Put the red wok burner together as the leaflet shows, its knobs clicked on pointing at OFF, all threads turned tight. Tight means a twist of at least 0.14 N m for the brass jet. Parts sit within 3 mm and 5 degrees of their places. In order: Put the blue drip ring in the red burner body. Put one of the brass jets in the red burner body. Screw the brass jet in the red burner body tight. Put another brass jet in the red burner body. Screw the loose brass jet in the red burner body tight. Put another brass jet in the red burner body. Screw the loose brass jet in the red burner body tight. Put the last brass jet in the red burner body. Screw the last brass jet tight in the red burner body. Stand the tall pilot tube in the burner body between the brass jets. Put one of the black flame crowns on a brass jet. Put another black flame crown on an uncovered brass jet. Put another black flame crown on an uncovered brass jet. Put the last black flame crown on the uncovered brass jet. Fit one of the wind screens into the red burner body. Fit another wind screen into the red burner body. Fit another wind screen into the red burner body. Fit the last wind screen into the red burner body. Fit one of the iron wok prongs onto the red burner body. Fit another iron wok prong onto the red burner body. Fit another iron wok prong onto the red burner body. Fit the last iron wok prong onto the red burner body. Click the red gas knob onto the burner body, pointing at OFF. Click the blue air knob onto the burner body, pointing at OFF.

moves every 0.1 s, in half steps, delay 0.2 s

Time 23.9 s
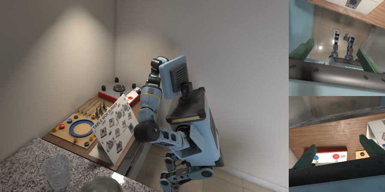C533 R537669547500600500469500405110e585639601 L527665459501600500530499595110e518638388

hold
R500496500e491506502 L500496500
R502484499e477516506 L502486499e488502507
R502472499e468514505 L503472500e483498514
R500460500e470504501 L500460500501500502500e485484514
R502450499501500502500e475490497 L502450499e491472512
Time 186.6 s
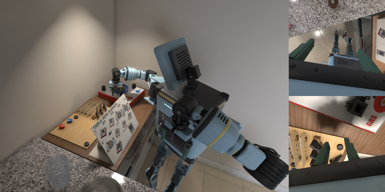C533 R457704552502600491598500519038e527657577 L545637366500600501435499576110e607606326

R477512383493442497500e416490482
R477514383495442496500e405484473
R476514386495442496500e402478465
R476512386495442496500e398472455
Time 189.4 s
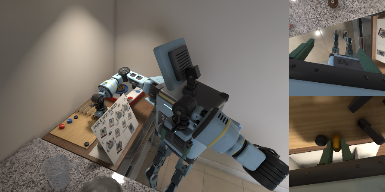C533 R445726493520598493530500595021e477646554 L545637366500600501435499576110e607606325

R502398528500490500500
R507398553502486499500
R512420583502486499500e556520544
R514446606500486500500e568530548
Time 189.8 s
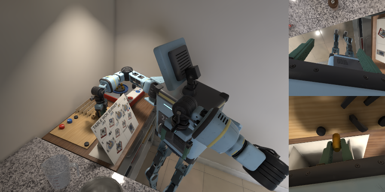C533 R445706499520598495524500597021e484646560 L545637366500600501435499576110e607606325

R515470620500486500500e572534543
R515484623500486500500e573508540
R517498626502486496500e571480537
R516494624502486499500e567460532
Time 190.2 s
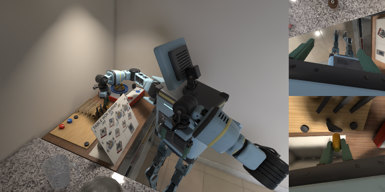C533 R449698524520598496514501599021e500651570 L545637366500600501435499576110e607606326

R516492624500486500500e563448525
R515492627500486500500e557452520
R514492625501486502500e548458514
R513492624501486502500
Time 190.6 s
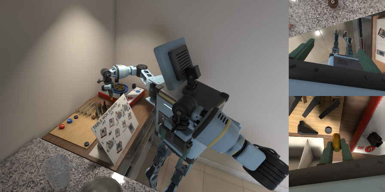C533 R453696551521598498503501600021e514642576 L545637366500600501435499576110e607606326

R514494625503486501500
R515494623502486499500
R516492624502484499500
R516492624500484500500e507500500
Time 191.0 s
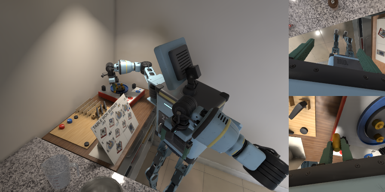C533 R456695579521598501493501600021e521637577 L545637366500600501435499576110e607606326

R515494620501486502500e497504499
R513498612503488501500e486504497
R511510591502490499500
R506524563502492499500
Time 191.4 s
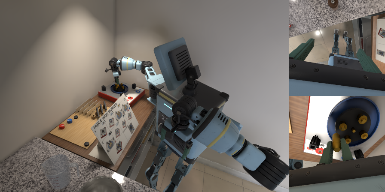C533 R460693605520598503483500598021e520637577 L545637366500600501435499576110e607606326

R502520532
hold
R499502498
hold
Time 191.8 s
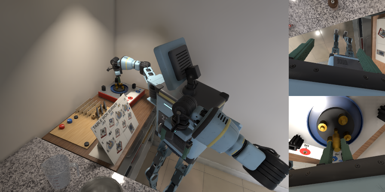C533 R461696614520598504479500598021e518638576 L545637366500600501435499576110e607606326

hold
R499510498
R499518498
R500520500498500501500
R500520500
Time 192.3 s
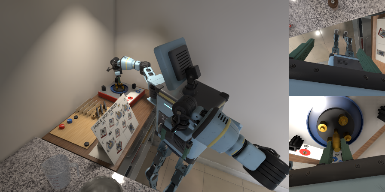C533 R461698613521598505479500598021e517639576 L545637366500600501435499576110e607606326

R500520500
R500520500
R500520500
R499518498
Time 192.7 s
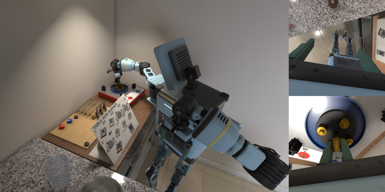C533 R461703613520598504479500598021e517640576 L545637366500600501435499576110e607606326

R500516500
R500512500
hold
hold
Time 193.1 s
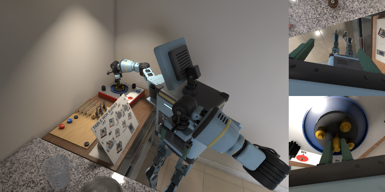C533 R461706613520598504479500598021e517641576 L545637366500600501435499576110e607606326

hold
hold
R500500500
hold
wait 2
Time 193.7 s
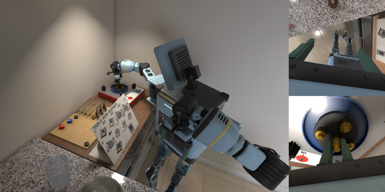C533 R461706613520598504479500598021e517641576 L545637366500600501435499576110e607606326

R500500500500500500524
hold
hold
hold
R500498500
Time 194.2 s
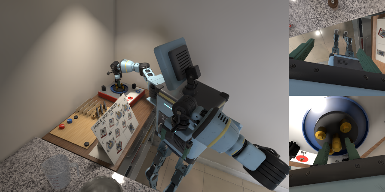C533 R461706613520598504479500598045e517641576 L545637366500600501435499576110e607606326

R500474500
R499444498
R500430478500502500500
R500432450500504500500
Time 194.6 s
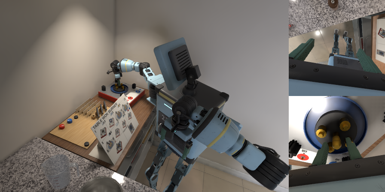C533 R460700613520598504479500598045e517639576 L545637366500600501435499576110e607606326

R499468416500506500500e531490506
R499514390500506500500e529508507
R498542379500506500500e519512504
R496550375499508498500e508512502
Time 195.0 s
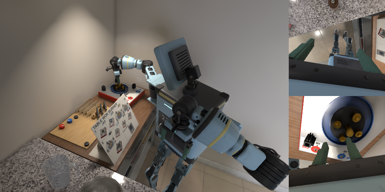C533 R460693596520598504483500598045e524636578 L545637366500600501435499576110e607606326

R497550374497508499500e496514501
R497550374497508499500e486514500
R499550376497508499500e473512496
R497550374498508501500e464512493
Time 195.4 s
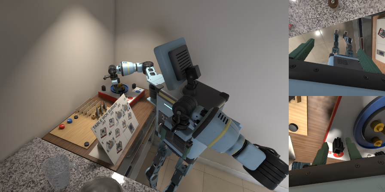C533 R460704569521598503488500599045e523638578 L545637366500600501435499576110e607606326

R497550377500508500500e454514490
R499548383498506501500e447514485
R500550406497506499500e449510486
R500552435e454508485
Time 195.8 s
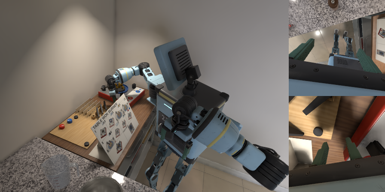C533 R459715543520598502493500600045e513641575 L545637366500600501435499576110e607606326

R499536467e472506490
R501516490
hold
hold
